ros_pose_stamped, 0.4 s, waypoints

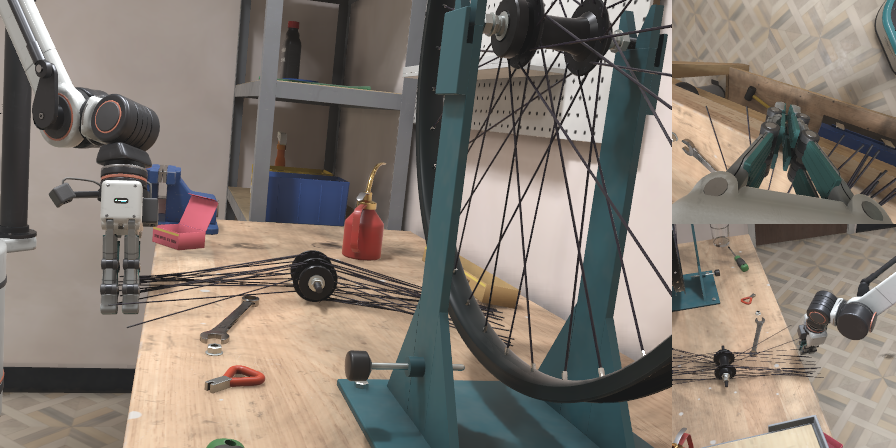R 566 -24 -3, 29 -23 -93, -65 67 -36, 5. Camera 1303 -673 275, -52 84 -15, 84 54 10
pose: {position: {x: 0.5663, y: -0.0241, z: -0.0033}, orientation: {x: -0.374, y: 0.909, z: -0.163, w: 0.091}}
gripper: {position: 0.0049}

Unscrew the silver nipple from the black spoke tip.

pose: {position: {x: 0.5665, y: -0.0226, z: -0.0023}, orientation: {x: -0.340, y: 0.888, z: -0.274, w: 0.143}}
gripper: {position: 0.0202}
